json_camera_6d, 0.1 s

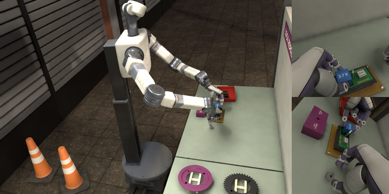R 416 155 1680, 12 85 52, 56 -49 67, 32, tips 15 23 124, 24 70 125, 6 71 125, -10 40 66, -21 39 59. L 483 53 1797, 5 100 4, -92 3 39, 14, tips 15 -26 124, 16 -66 125, 6 -45 63, -10 -43 56, -22 -42 51. Base. Camera 1101, -13 -85 -51
{"right": {"position": [0.416, 0.155, 1.680], "rotation": [-0.823, -0.207, 0.530, 0.556, -0.488, 0.673], "gripper": 0.032, "thumb": [0.015, 0.023, 0.124], "index": [0.024, 0.070, 0.125], "middle": [0.006, 0.071, 0.125], "ring": [-0.010, 0.040, 0.066], "little": [-0.021, 0.039, 0.059]}, "left": {"position": [0.483, 0.053, 1.797], "rotation": [-0.392, 0.054, -0.919, -0.919, 0.033, 0.394], "gripper": 0.014, "thumb": [0.015, -0.026, 0.124], "index": [0.016, -0.066, 0.125], "middle": [0.006, -0.045, 0.063], "ring": [-0.010, -0.043, 0.056], "little": [-0.022, -0.042, 0.051]}, "base": [0.000, 0.000, 0.000]}

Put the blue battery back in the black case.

{"right": {"position": [0.415, 0.155, 1.680], "rotation": [-0.822, -0.206, 0.530, 0.556, -0.488, 0.673], "gripper": 0.033, "thumb": [0.015, 0.023, 0.124], "index": [0.024, 0.070, 0.125], "middle": [0.006, 0.071, 0.125], "ring": [-0.010, 0.041, 0.066], "little": [-0.021, 0.039, 0.059]}, "left": {"position": [0.483, 0.056, 1.799], "rotation": [-0.392, 0.053, -0.919, -0.919, 0.034, 0.394], "gripper": 0.000, "thumb": [0.016, -0.039, 0.121], "index": [0.018, -0.051, 0.121], "middle": [0.006, -0.045, 0.063], "ring": [-0.010, -0.043, 0.056], "little": [-0.022, -0.042, 0.051]}, "base": [0.000, 0.000, 0.000]}
